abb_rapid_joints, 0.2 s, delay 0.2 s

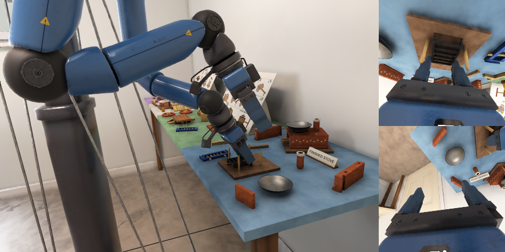R joints -21 -28 134 -14 -82 29, 349 -170 226, 46 -8 -89, 17 99 0, 94. L joints -43 -10 87 -27 -61 64, 385 49 40, 48 9 -87, -18 98 0, 50. Torso joints 845. Base. Camera 154 -698 376, 7 96 -27, 99 -10 -9
T_ROB_R: MoveAbsJ [-20.8,-27.7,134.0,-13.9,-82.4,29.4], vmax, fine, tool0;
T_ROB_R: g_MoveTo 94.0;
T_ROB_L: MoveAbsJ [-43.3,-10.3,86.8,-26.6,-61.0,63.6], vmax, fine, tool0;
T_ROB_L: g_MoveTo 50.2;
Set_torso [845.0];
Set_base [0.0,0.0,0.0];

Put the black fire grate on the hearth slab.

T_ROB_L: MoveAbsJ [-43.5,-9.7,84.1,-27.2,-59.2,64.8], vmax, fine, tool0;
T_ROB_L: g_MoveTo 45.0;
Set_base [0.1,0.0,0.0];
